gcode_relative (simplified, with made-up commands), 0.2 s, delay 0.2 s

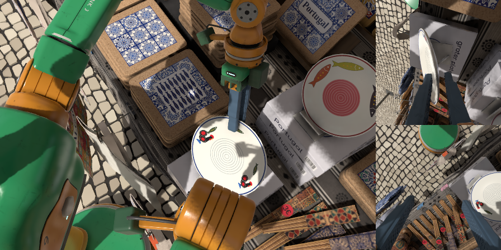R 328 26 1072, 0 0 -100, 0 100 0, 80. L 359 275 969, 12 -42 -90, 42 84 -34, 20. Camera 310 -27 1600, -6 40 -92, 98 20 2

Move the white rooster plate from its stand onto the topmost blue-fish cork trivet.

T2 G91 G1 X-0.2 Y-0.1 Z-0.3 A-0.2 B0.1 C-0.1 S20.1
